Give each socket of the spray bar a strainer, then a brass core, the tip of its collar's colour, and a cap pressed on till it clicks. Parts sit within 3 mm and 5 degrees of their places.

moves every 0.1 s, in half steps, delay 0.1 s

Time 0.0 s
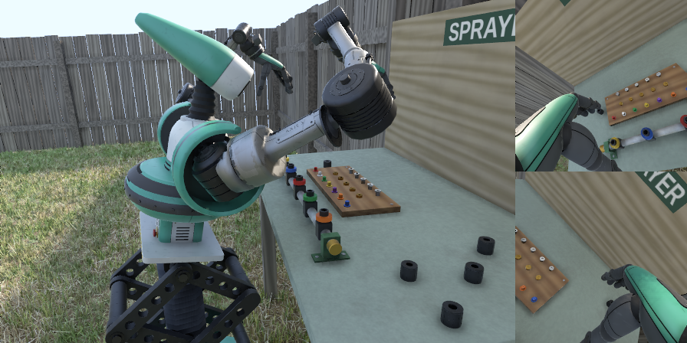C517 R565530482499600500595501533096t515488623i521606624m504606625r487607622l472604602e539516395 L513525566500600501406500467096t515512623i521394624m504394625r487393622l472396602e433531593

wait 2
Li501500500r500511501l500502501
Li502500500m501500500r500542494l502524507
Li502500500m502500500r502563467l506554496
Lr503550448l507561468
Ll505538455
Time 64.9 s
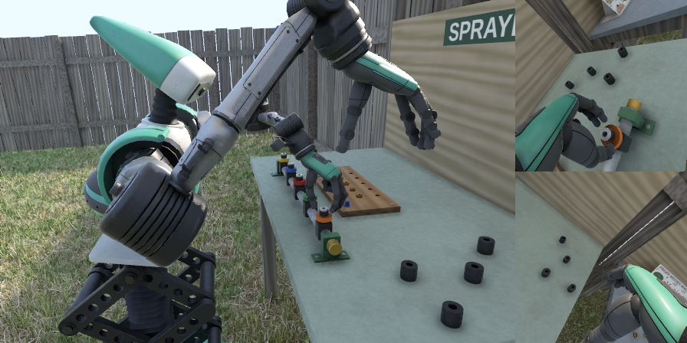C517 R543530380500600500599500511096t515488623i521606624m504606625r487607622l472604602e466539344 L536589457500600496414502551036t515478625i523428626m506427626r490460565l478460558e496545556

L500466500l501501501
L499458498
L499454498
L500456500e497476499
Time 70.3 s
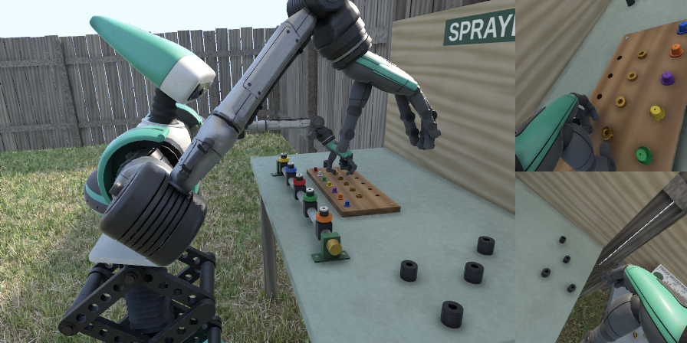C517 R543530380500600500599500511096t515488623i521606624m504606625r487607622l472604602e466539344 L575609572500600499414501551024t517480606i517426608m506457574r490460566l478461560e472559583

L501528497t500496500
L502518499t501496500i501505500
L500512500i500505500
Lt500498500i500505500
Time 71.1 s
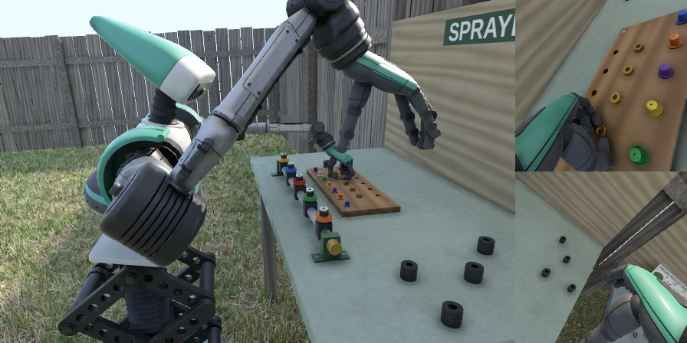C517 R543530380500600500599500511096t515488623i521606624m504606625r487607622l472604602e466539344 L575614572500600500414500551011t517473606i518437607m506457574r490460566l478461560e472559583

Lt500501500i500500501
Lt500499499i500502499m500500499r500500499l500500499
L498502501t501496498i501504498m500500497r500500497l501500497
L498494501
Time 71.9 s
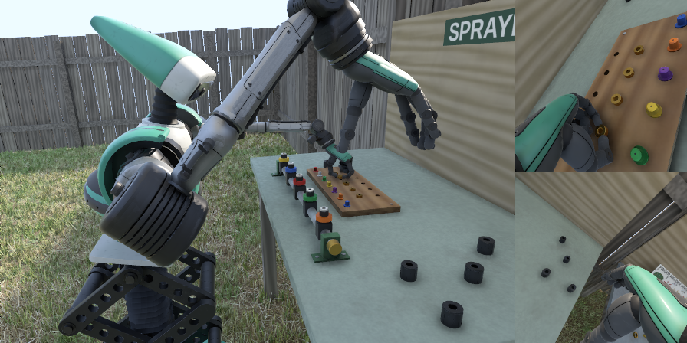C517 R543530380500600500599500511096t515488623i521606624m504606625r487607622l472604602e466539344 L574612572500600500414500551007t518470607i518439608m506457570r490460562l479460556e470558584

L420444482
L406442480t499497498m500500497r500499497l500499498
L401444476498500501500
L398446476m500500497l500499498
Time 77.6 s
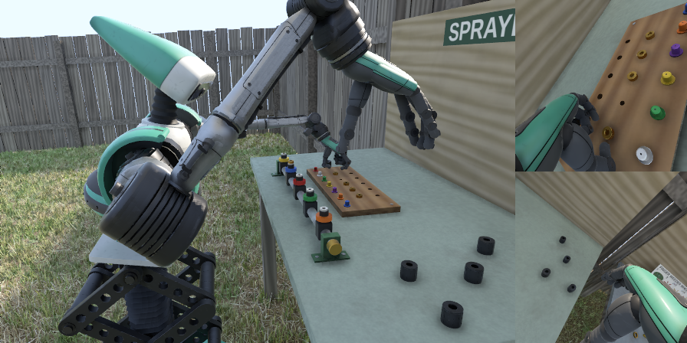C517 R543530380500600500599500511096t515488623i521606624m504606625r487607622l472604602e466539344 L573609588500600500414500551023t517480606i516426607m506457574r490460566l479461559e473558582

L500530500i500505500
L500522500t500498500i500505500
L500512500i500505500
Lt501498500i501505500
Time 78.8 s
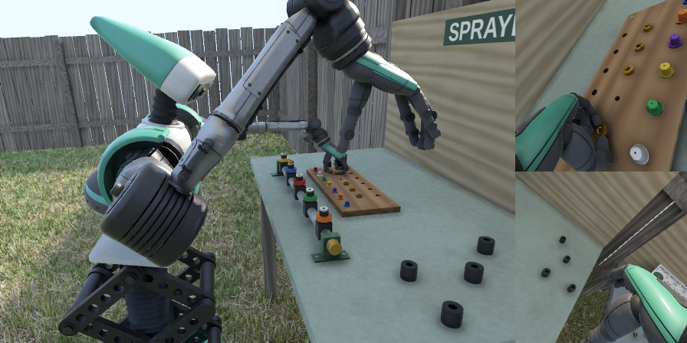C517 R543530380500600500599500511096t515488623i521606624m504606625r487607622l472604602e466539344 L573614588500600500414500551008t517470606i518438607m506456572r490460564l479461558e473559582

L484456501500508500500m500500497r500500497l501499497
L465442505499512498500t500497499m500500497r500500497
L444436507499514498500m500500497r500500497l500500498
L425438511500516500500m500500497r500500497l500500498
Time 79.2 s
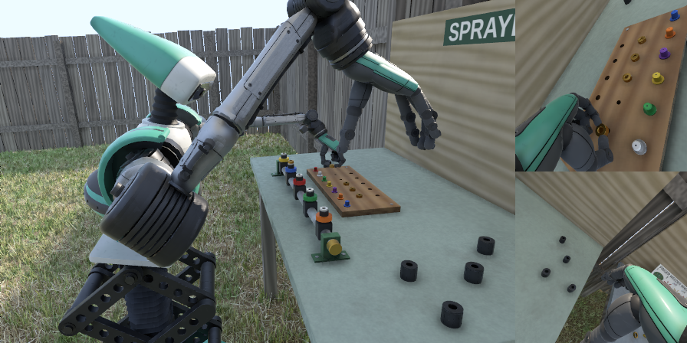C517 R543530380500600500599500511096t515488623i521606624m504606625r487607622l472604602e466539344 L568604589501600500418500557007t518469606i518438608m506456568r490460561l479460555e470557584

L414446513498516501500
L408452515498516501500m500500497r500499497l500499498
L405460514498516501500
L403464514498516501500
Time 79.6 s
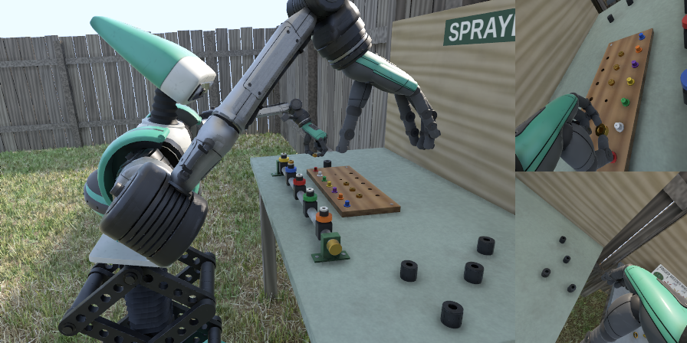C517 R543530380500600500599500511096t515488623i521606624m504606625r487607622l472604602e466539344 L551594592501600500424500565007t518469606i518438608m506456565r490459557l479459552e455553592

L401470512498516501500m500499498r499499499l500499499
L404474513499516503500
L410480514499516503500
L428486511498514501500
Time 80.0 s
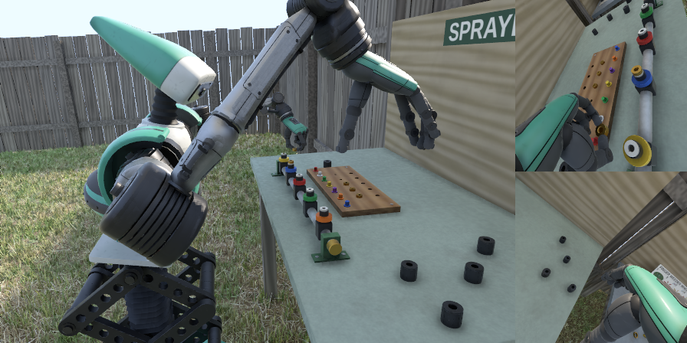C517 R543530380500600500599500511096t515488623i521606624m504606625r487607622l472604602e466539344 L531588595500600501432500573007t518469606i518438608m506455563r490458556l478458551e438551595

L447492508498512501500
L471498503
hold
hold
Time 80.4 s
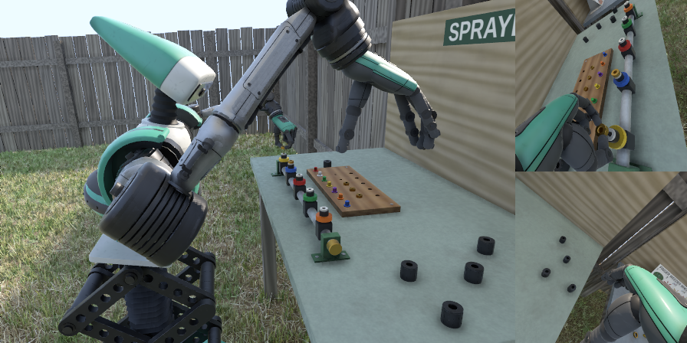C517 R543530380500600500599500511096t515488623i521606624m504606625r487607622l472604602e466539344 L522587596500600500437500577007t518469606i518438608m506455563r490458556l478458551e430549596

hold
L501510502496500498500
L502522503493500497500
L501524502493500497500
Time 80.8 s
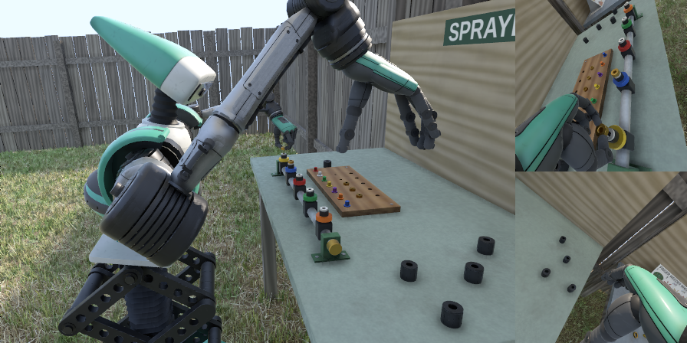C517 R543530380500600500599500511096t515488623i521606624m504606625r487607622l472604602e466539344 L522588596501600498437502578007t518469606i518438608m506455563r490458556l478458551e430550596

L501518502
L500510500
L500506500
hold
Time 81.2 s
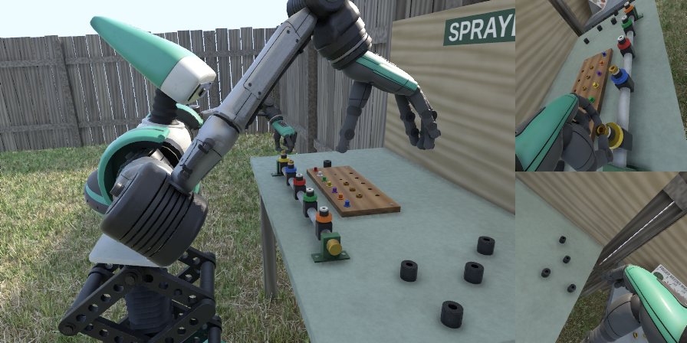C517 R543530380500600500599500511096t515488623i521606624m504606625r487607622l472604602e466539344 L523592597501600496437504578007t518469606i518438608m506455563r490458556l478458551e429550596

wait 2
Lt499499500i500503499
Lt500501500i500501500
Li500499500
Lt500502500i500498500
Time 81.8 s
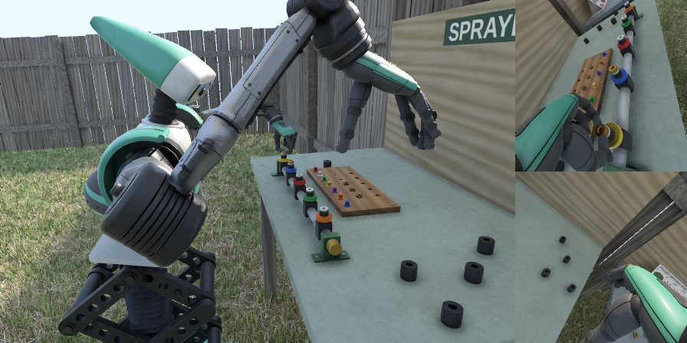C517 R543530380500600500599500511096t515488623i521606624m504606625r487607622l472604602e466539344 L523592597502600496437504578008t518470607i518438608m506455563r490458556l478458551e429550596

Lt500502500i500498499
Lt500503500i500497500
Lt499508500i499492500m500501504r500501504l501502502
Lt499508501i499491500m500502507l501503503
Lt499506500m500502507r501502504l500502505
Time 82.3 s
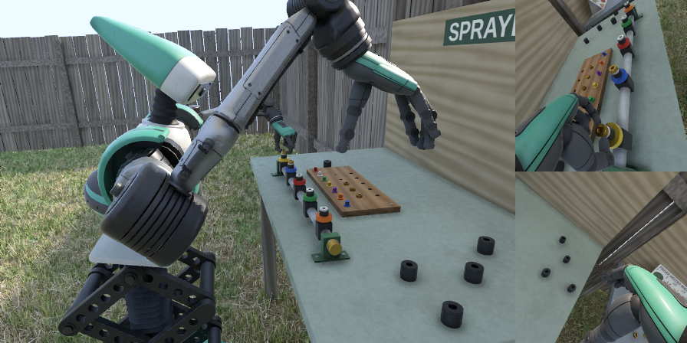C517 R543530380500600500599500511096t515488623i521606624m504606625r487607622l472604602e466539344 L523592597502600496437504578015t518474607i518433608m506456563r490459557l478459552e429550596

Lm500500506r500501505l500501504
Lm500499505
Lr500499503l501500502
L500492500r500500502l501500502
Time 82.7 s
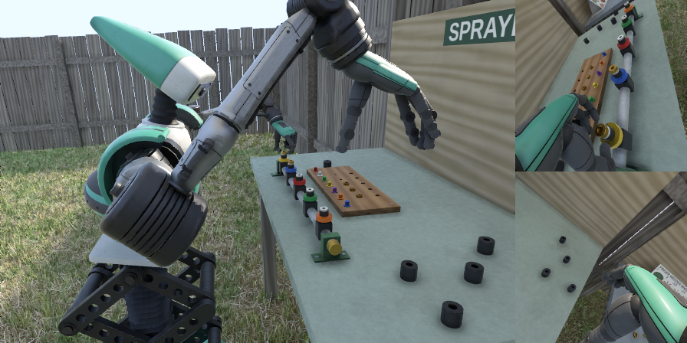C517 R543530380500600500599500511096t515488623i521606624m504606625r487607622l472604602e466539344 L523592597502600496437504578024t517480607i517426608m506457572r490460563l478461557e429550596

L500480500r500500502
L504470495l500500502
L512464489
L532470476501500502500
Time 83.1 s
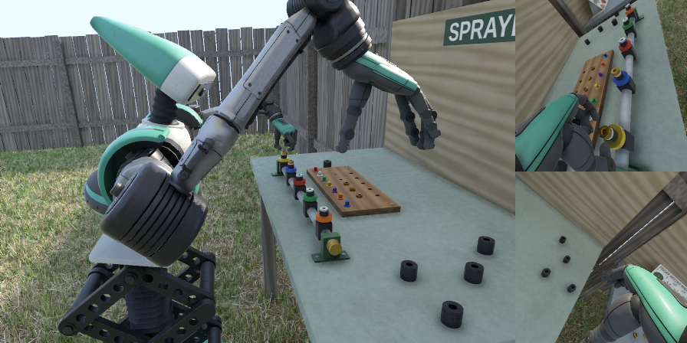C517 R543530380500600500599500511096t515488623i521606624m504606625r487607622l472604602e466539344 L523588596502600496437504577024t517480607i517426608m506457574r490460566l479461559e430550596

L559486459
L576506445503500501500e564504497
L583522440e568504492
L583528440e565504489
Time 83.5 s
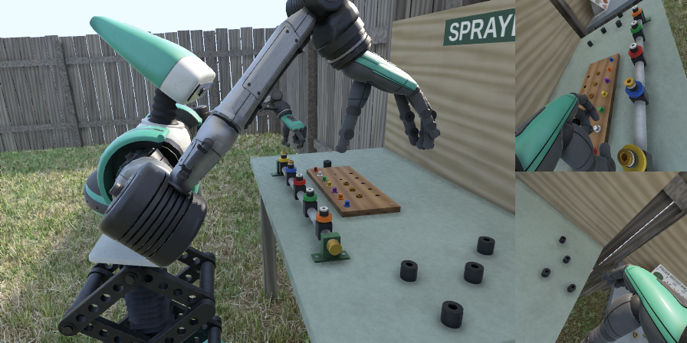C517 R543530380500600500599500511096t515488623i521606624m504606625r487607622l472604602e466539344 L533585589501600497437503578024t517480607i517426608m506457574r490460566l479461560e439551595

L581538442
L581540444503500501500
L579542445
L578544444
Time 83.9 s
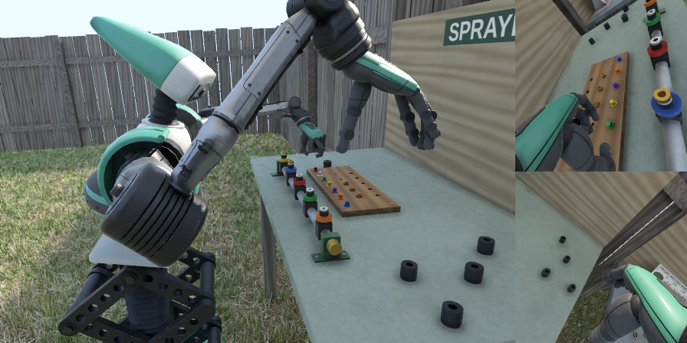C517 R543530380500600500599500511096t515488623i521606624m504606625r487607622l472604602e466539344 L550592577500600498437502578024t517480607i517426608m506456574r490460566l479461560e454552592

L578548444
L576546445502500499500
L571546448
L561540455
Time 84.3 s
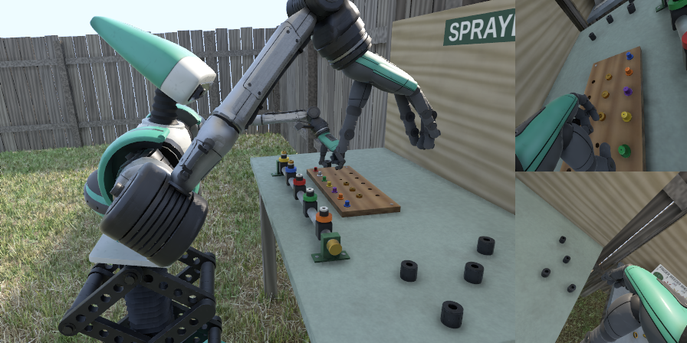C517 R543530380500600500599500511096t515488623i521606624m504606625r487607622l472604602e466539344 L566602565500600499437501578024t517480607i517426608m506456574r490460566l479461560e470556585

L549532466502500499500
L531518478
L513508491502498499500
hold
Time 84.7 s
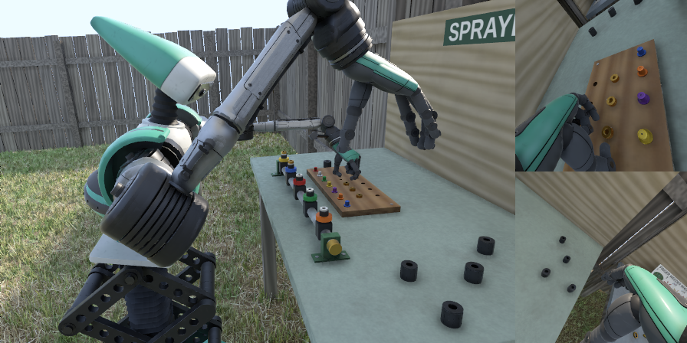C517 R543530380500600500599500511096t515488623i521606624m504606625r487607622l472604602e466539344 L576608557500600500437500578024t517480607i517426608m506456574r490460566l479461560e480559576

hold
hold
L498514501500502500500t500496500i500505500
L497528499
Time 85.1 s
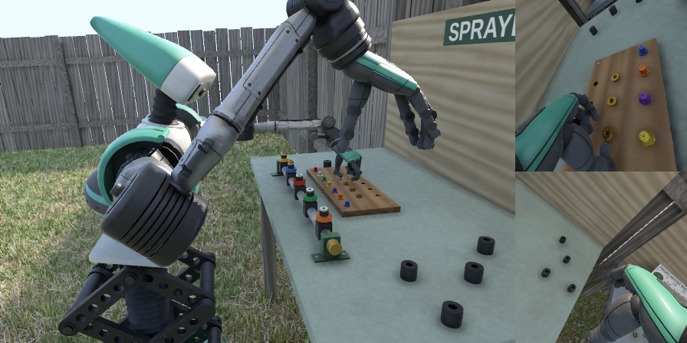C517 R543530380500600500599500511096t515488623i521606624m504606625r487607622l472604602e466539344 L577609557500600500437500577024t517480607i517426608m506456574r490460566l479461560e480559576

L497530499i500505500
L500522500t501497500i501505500
L500512500i501505500e499498498
Lt500497500i500505500
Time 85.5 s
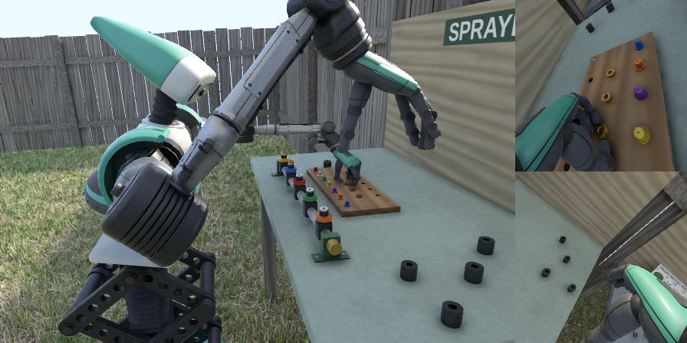C517 R543530380500600500599500511096t515488623i521606624m504606625r487607622l472604602e466539344 L576614557500600500437500578017t517476607i517432608m506457574r490460566l479461560e480561576

Lt500497500i500505500
Lt500497500i500505500
Lt500496500i500505500
Lt500496500i500499500
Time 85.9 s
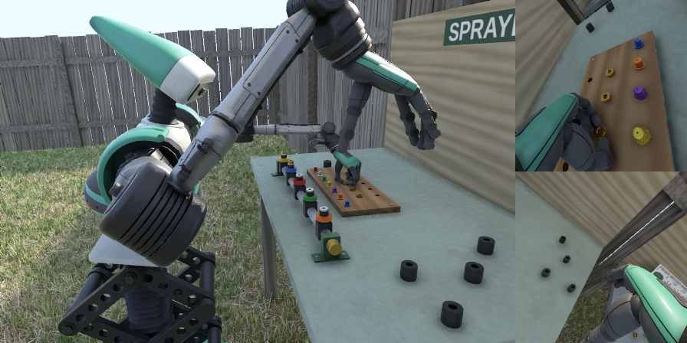C517 R543530380500600500599500511096t515488623i521606624m504606625r487607622l472604602e466539344 L576614557500600500437500578010t517472606i518438607m506457574r490460566l479461560e480560576

Lt500500499i500501499
Lt501498498i501503498m500500498r500499498l500499498
Lt501498498i501506498m500500497r500500497l501500497
L500494500i501505499m500500497r500500497l501500497
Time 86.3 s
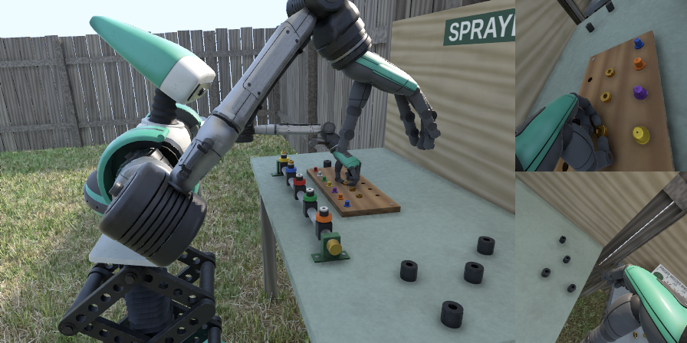C517 R543530380500600500599500511096t515488623i521606624m504606625r487607622l472604602e466539344 L576614557500600500437500578009t517471606i518438607m506456573r490460566l479461559e480560576

L498484501t500497499m500500497r500500497l501499497
L493468497i501505498m500500497r500500497l501500497
L486452490m500500497r500500497l500500498
L467440477m500500497r500500497l500500498
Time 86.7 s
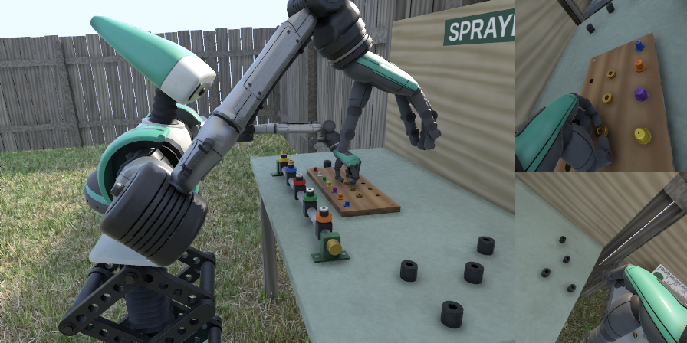C517 R543530380500600500599500511096t515488623i521606624m504606625r487607622l472604602e466539344 L576612557500600500437500578007t518470606i518438608m506456569r490460561l479460555e480559577

L447434466
L430438456m500500497r500499497l500499498
L423446449e438476540
L415456444e437478536
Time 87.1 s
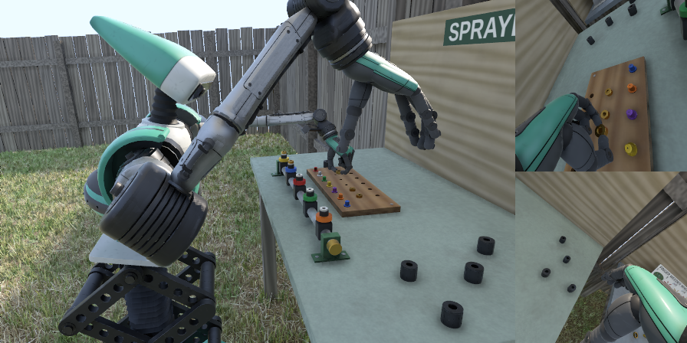C517 R543530380500600500599500511096t515488623i521606624m504606625r487607622l472604602e466539344 L566599551501600501437500578007t518470606i518438608m506456566r490460558l479460553e470555584

L414462443m500499498r500499499l500499499e438482530
L413466441
L414470443
L415474444t499498499r499499499
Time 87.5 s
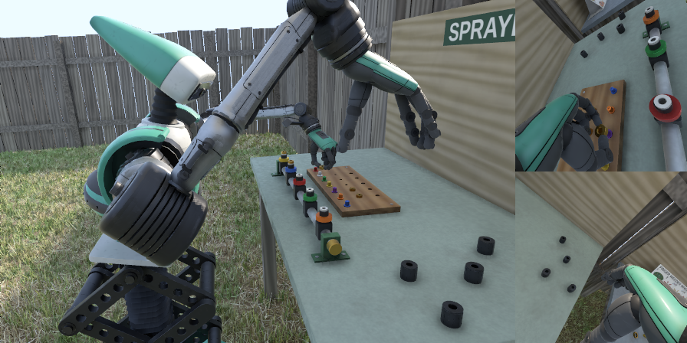C517 R543530380500600500599500511096t515488623i521606624m504606625r487607622l472604602e466539344 L549591539501600501437500578008t518470606i518438608m506455563r490459557l478459551e458551591

L420480448
L433486456
L451492468
L474496484
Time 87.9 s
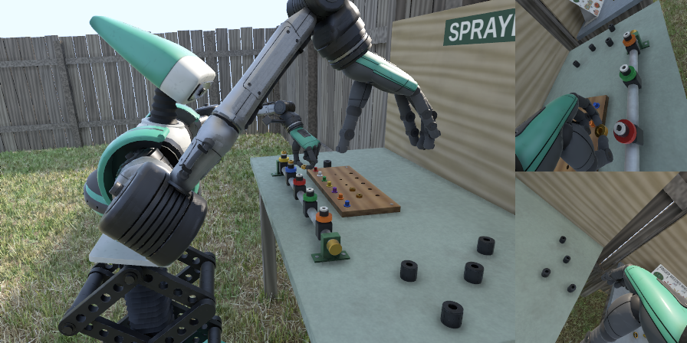C517 R543530380500600500599500511096t515488623i521606624m504606625r487607622l472604602e466539344 L533587529501600501437500578008t518470607i518438608m506455563r490458556l478459551e448550594

L491500494
hold
hold
L502510499497500499500
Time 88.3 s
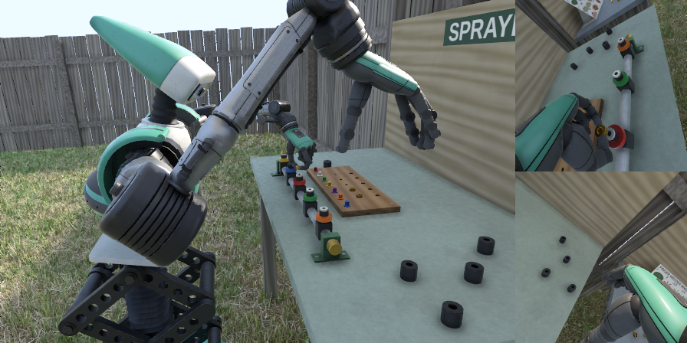C517 R543530380500600500599500511096t515488623i521606624m504606625r487607622l472604602e466539344 L529587527501600500437500578008t518470607i518438608m506455563r490458556l478459551e447550594

L501520497494500499500
L500524500
L500518500
L500510500
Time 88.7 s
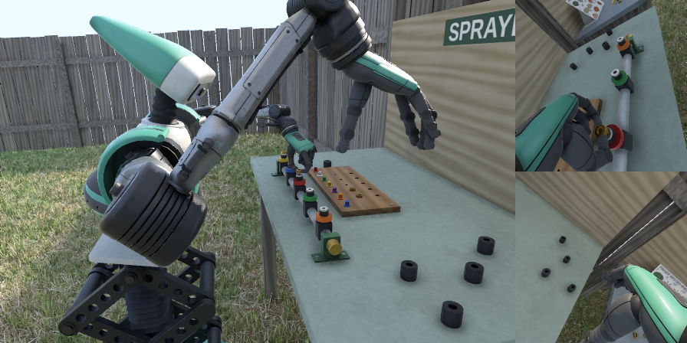C517 R543530380500600500599500511096t515488623i521606624m504606625r487607622l472604602e466539344 L529590527501600498437502578008t518470607i518438608m506455563r490458556l478459551e446551594

L499506498
hold
L500502500
hold
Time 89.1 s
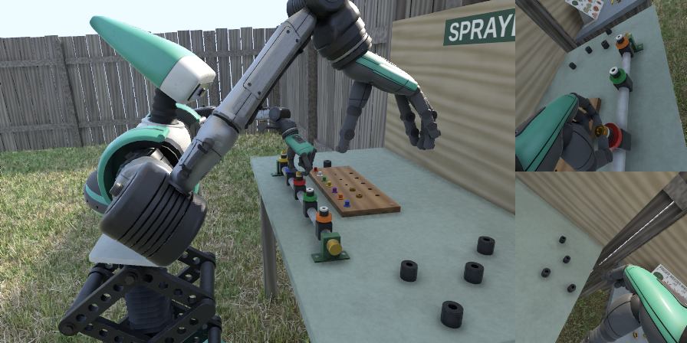C517 R543530380500600500599500511096t515488623i521606624m504606625r487607622l472604602e466539344 L530592527501600498437502578008t518470607i518438608m506455563r490458556l478459551e446551594

hold
Lt500499499i500503499
Lt500500501i500501500
Lt500501500i500499500
Lt500502500i500498500
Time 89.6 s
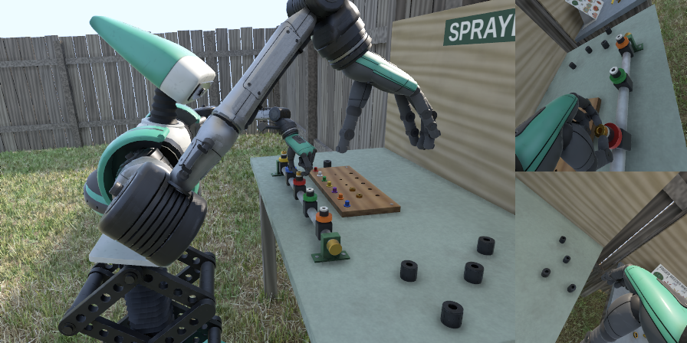C517 R543530380500600500599500511096t515488623i521606624m504606625r487607622l472604602e466539344 L530592527501600498437502578009t518470607i518437608m506455563r490458556l478459551e446551594

Lt500503500i500498500
Lt500503500i500497500
Lt499508501i499492500m500501504r500500503l500501502
Lt499507499i499491499m500501507r500501504l501502505
Lt499505499m500502507r501503504l500501504
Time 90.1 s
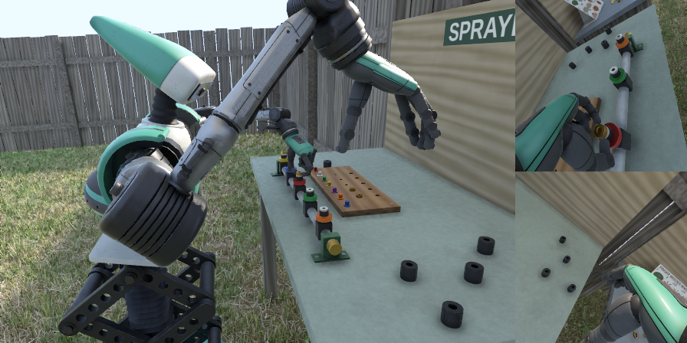C517 R543530380500600500599500511096t515488623i521606624m504606625r487607622l472604602e466539344 L530592527501600498437502578018t517477607i518431608m506456565r490458558l478459552e446551594

Lm500500506r500501505
Lm500500504r500500504l500500502
Li499500500m500499503r500499503
L500492500r500500502
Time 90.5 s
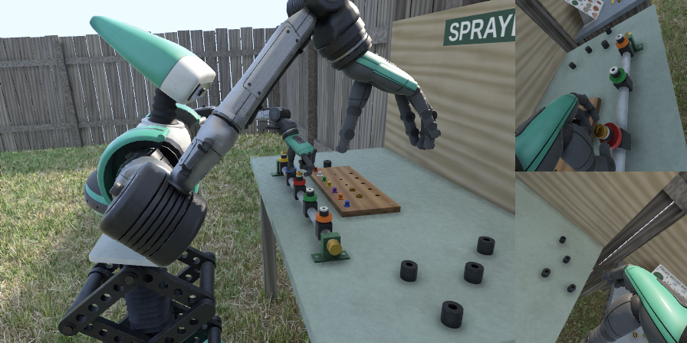C517 R543530380500600500599500511096t515488623i521606624m504606625r487607622l472604602e466539344 L530592527501600498437502578023t516480606i517426607m506457573r490460563l478460557e446551594

L500480500r500500502l500500502
L508474502
L525476507l501500501
L550492516l501500501
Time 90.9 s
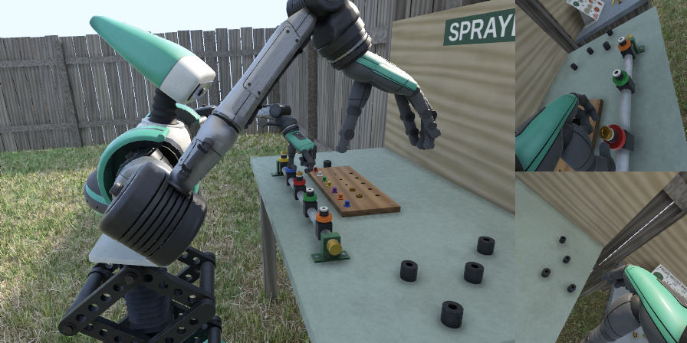C517 R543530380500600500599500511096t515488623i521606624m504606625r487607622l472604602e466539344 L531588527501600498437502578023t516480606i516427607m506456574r490459565l478460559e446551594

L576518525e553500485
L591538530501500502500l500501501
L598548532503498501500
L598554532
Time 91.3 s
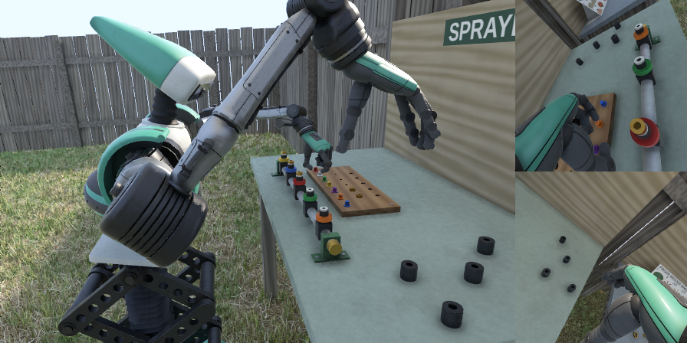C517 R543530380500600500599500511096t515488623i521606624m504606625r487607622l472604602e466539344 L546592532500600498437501578023t516480606i516427607m506456574r490459566l479461560e457551591

L598556532
L595554532
L591552530503500498500
L579542526e562512452
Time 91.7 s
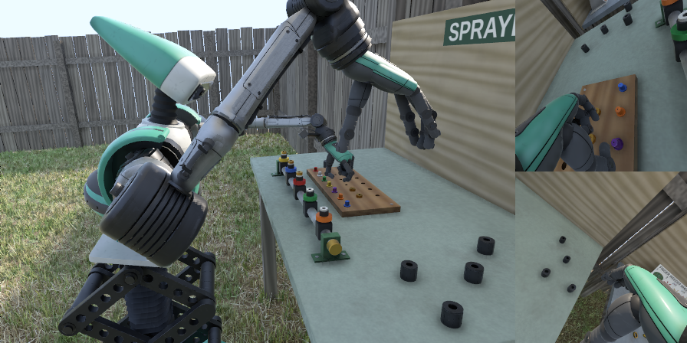C517 R543530380500600500599500511096t515488623i521606624m504606625r487607622l472604602e466539344 L566603538499600499437501577023t516480606i516427607m506456574r490459566l478461560e471556584

L564528522
L542512515
L519506506
hold
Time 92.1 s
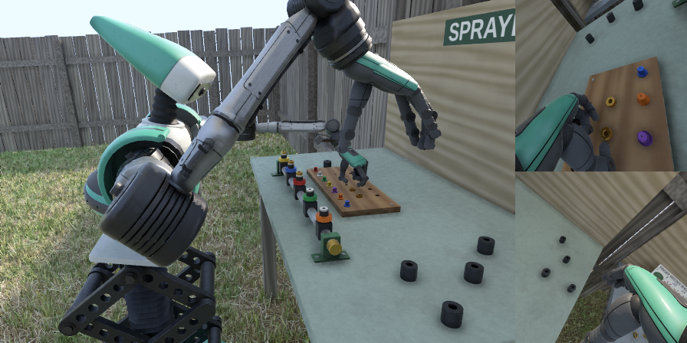C517 R543530380500600500599500511096t515488623i521606624m504606625r487607622l472604602e466539344 L578609541500600499437500578023t516480606i516427607m506456574r490459566l478461560e482558575

hold
hold
L500514500t501495500i501505500
L499526498
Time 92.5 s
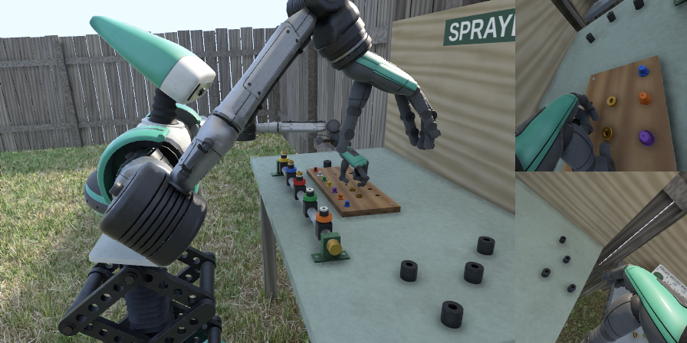C517 R543530380500600500599500511096t515488623i521606624m504606625r487607622l472604602e466539344 L578609541500600500437500578023t516480606i516427607m506456574r490459566l478461560e482558574

L499530498i500505500
L500522500t500498500i500505500
hold
Lt500498500i501505500
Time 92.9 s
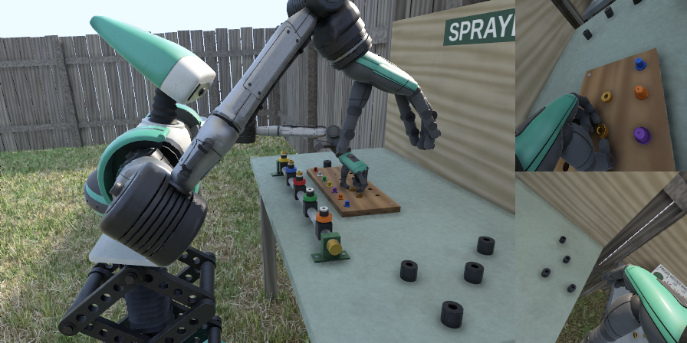C517 R543530380500600500599500511096t515488623i521606624m504606625r487607622l472604602e466539344 L578614541500600500437500578015t517475606i517434607m506456574r490459566l478461560e482561574

L497502499t500497500i500504500
Lt500497500i500504500
Lt500496500i500504500
Lt500498500i500502500
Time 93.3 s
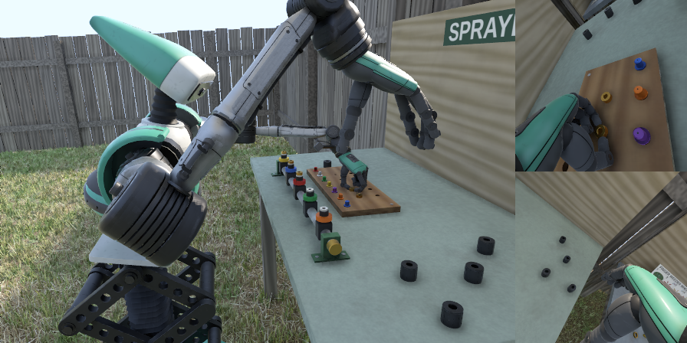C517 R543530380500600500599500511096t515488623i521606624m504606625r487607622l472604602e466539344 L578614541500600500437500578010t517472606i518438607m506456574r490459566l478461560e482561574

L500500500t500499499l501500499
L500494500t501497498i501503498m500500497r500500497l501500497
L500484500
L495468496t501496499i501505498m500500497r500500497l501500497
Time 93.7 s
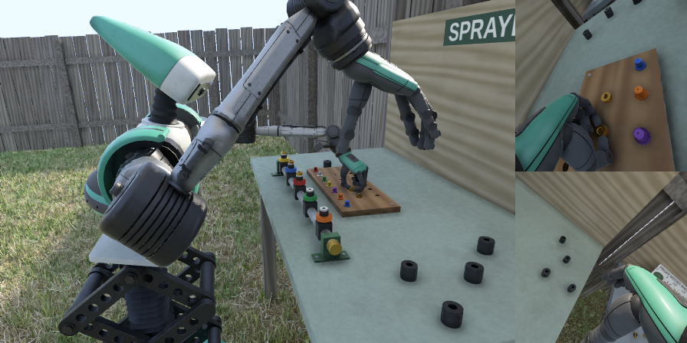C517 R543530380500600500599500511096t515488623i521606624m504606625r487607622l472604602e466539344 L578614541500600500437500578008t518470606i518438607m506456572r490459564l479461558e482561574

L488454486t500497499m500500497r500500497l501499497
L473444468m500500497
L456440450m500500497r500500497l500500498e473470528
L444444437m500500497r500500497l500500498
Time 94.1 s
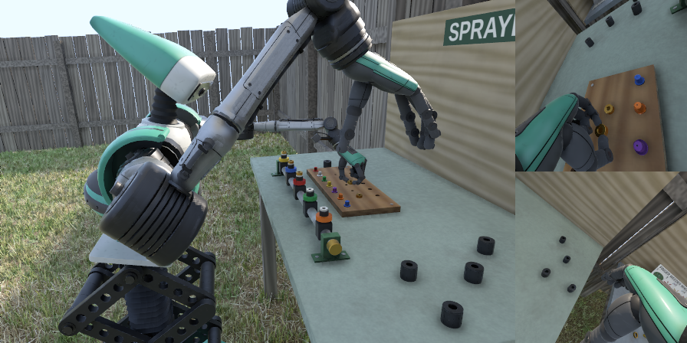C517 R543530380500600500599500511096t515488623i521606624m504606625r487607622l472604602e466539344 L574604537500600500437500577007t518469606i518438608m506456568r490460561l479460555e480558576

L437452429
L433460425m500500497r500499498l500499498
L433464425
L432468423499500503500
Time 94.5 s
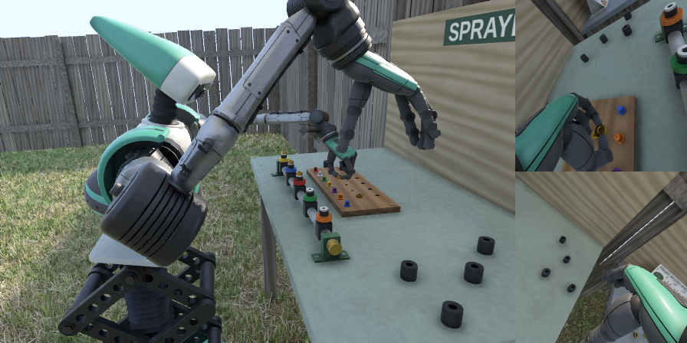C517 R543530380500600500599500511096t515488623i521606624m504606625r487607622l472604602e466539344 L561595523501600500437500577007t518469606i518438608m506456565r490459558l479460552e474553582

L432472423m500499498r499499499l500499499e490480507
L431476421
L431478421
L433482425r500499499
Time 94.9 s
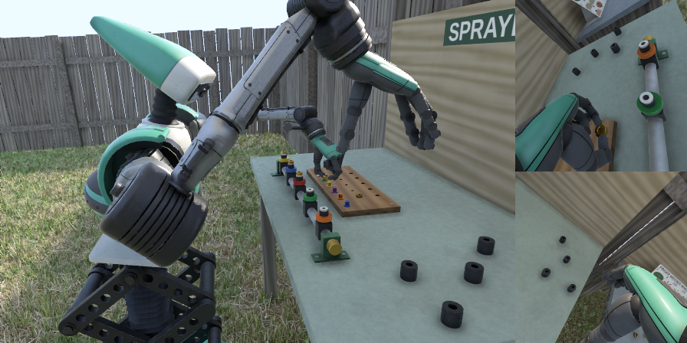C517 R543530380500600500599500511096t515488623i521606624m504606625r487607622l472604602e466539344 L547589507500600500436500577008t518469606i518438608m506455563r490458557l478459551e471549584

L437484429
L449488443
L463494457
L480498478
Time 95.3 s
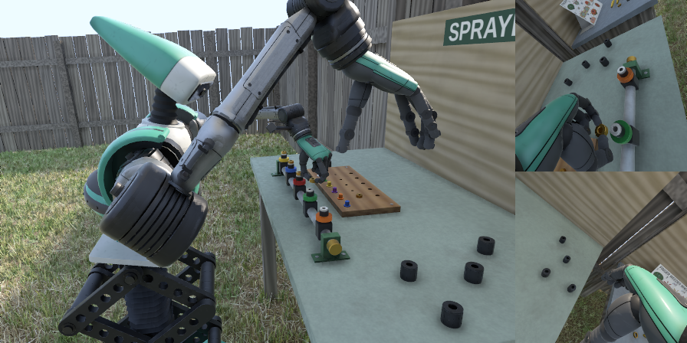C517 R543530380500600500599500511096t515488623i521606624m504606625r487607622l472604602e466539344 L535587494500600500436500577008t518469606i518438608m506455563r490458556l478459551e472548583

hold
hold
hold
hold
L501512502497500499500
